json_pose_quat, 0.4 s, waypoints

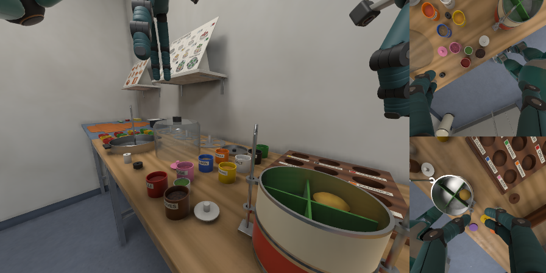R 436 19 229, 0 -1 -100, 82 -58 1, 24, tips 0 -21 146, 12 20 147, -12 20 147. L 289 308 286, -1 1 -100, -57 -82 0, 126, tips 0 82 142, 12 -81 143, -12 -81 142. Base. Head 46 14. Camera 172 68 228, 68 70 -25, 72 -70 0
{"right": {"position": [0.436, 0.019, 0.229], "rotation": [0.005, 0.888, 0.460, -0.001], "gripper": 0.024, "thumb": [0.000, -0.021, 0.146], "index": [0.012, 0.020, 0.147], "middle": [-0.012, 0.020, 0.147]}, "left": {"position": [0.289, 0.308, 0.286], "rotation": [0.002, -0.954, 0.299, 0.005], "gripper": 0.126, "thumb": [0.000, 0.082, 0.142], "index": [0.012, -0.081, 0.143], "middle": [-0.012, -0.081, 0.142]}, "base": [0.000, 0.000, 0.000], "head": [0.801, 0.249]}

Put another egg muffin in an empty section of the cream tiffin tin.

{"right": {"position": [0.437, 0.019, 0.228], "rotation": [0.004, 0.888, 0.459, -0.001], "gripper": 0.025, "index": [0.012, 0.020, 0.146]}, "left": {"position": [0.290, 0.307, 0.286], "rotation": [0.002, -0.954, 0.299, 0.006], "thumb": [0.000, 0.083, 0.142], "middle": [-0.012, -0.081, 0.143]}, "base": [0.033, -0.057, 0.002], "head": [0.798, 0.249]}
